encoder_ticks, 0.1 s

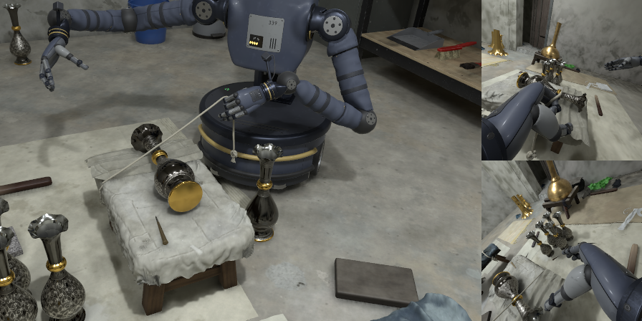R joints 2 74 14 82 108 -61 35, 529 -504 490, 25 81 -54, 87 -43 -24, 96, tips 15 -12 123, 21 106 124, 4 106 125, -13 107 122, -28 104 102. L joints 15 31 -46 137 23 -50 72, 375 -54 412, -3 -82 -57, -97 17 -19, 4, tips 15 -17 124, 20 -36 70, 5 -36 71, -12 -78 122, -27 -80 109. Torso joints 129. Camera 1656 392 1056, -81 -24 -53, -31 95 6
2065,2889,2210,2987,3279,1356,2451,96,15,-12,123,21,106,124,4,106,125,-13,107,122,-28,104,102,2223,2397,1522,3605,2305,1474,2871,4,15,-17,124,20,-36,70,5,-36,71,-12,-78,122,-27,-80,109,129

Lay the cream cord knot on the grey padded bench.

2065,2889,2210,2987,3279,1356,2451,96,15,-12,123,21,106,124,4,106,125,-13,107,122,-28,104,102,2222,2397,1522,3606,2304,1474,2871,4,15,-17,124,20,-36,70,5,-36,71,-12,-78,122,-27,-80,109,129
